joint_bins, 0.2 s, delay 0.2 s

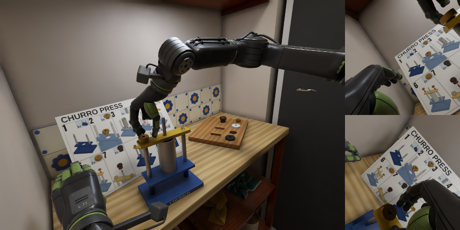R joints 104 -1 -92 82 69 -77 73, 502 139 218, 0 0 -100, 97 25 0, 33, tips 15 23 124, 24 71 125, 6 71 125, -10 41 66, -22 39 60. L joints -1 15 23 120 54 -43 -30, 511 319 131, 76 -14 -64, -63 11 -77, 96, tips 15 12 123, 21 -106 124, 4 -106 125, -13 -107 122, -28 -104 102. Torso joints 398. Base. Camera 143 384 407, 68 -66 -32, -72 -69 -9

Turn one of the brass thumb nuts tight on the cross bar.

128 116 130 121 127 124 132 87 128 128 128 128 128 128 128 128 128 128 128 128 128 128 128 128 128 128 128 128 128 128 255 128 128 128 128 128 128 128 128 128 128 128 128 128 128 128 128 128 128 128
